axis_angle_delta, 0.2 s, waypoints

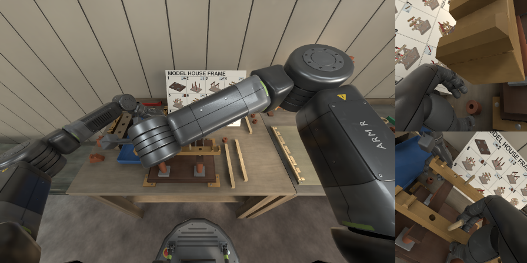R 350 86 977, 2 -1 -100, 100 1 2, 17, tips 15 30 124, 23 62 126, 6 62 125, -10 43 56, -22 42 51. L 583 200 829, 0 0 -100, -50 86 0, 38, tips 15 -20 125, 24 -73 126, 7 -73 126, -10 -41 66, -21 -39 60. Base. Head 0 45. Camera 106 2 1350, 66 0 -75, 0 -100 0

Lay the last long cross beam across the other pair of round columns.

right position: 0.0 0.0 -0.4; gripper: 0.2; thumb: 0.2 1.6 -0.5; index: -0.1 -0.9 -0.2; middle: 0.0 -0.8 -0.3; ring: 0.0 -0.1 0.0; little: 0.0 0.0 0.0
left position: 0.0 0.0 0.0; gripper: 3.8; thumb: 0.0 0.0 0.0; index: 0.0 0.0 0.0; middle: 0.0 0.0 0.0; ring: 0.0 0.0 -0.1; little: 0.0 0.0 0.0
base: 0.0 0.0 0.0
head: 0.0 -0.1
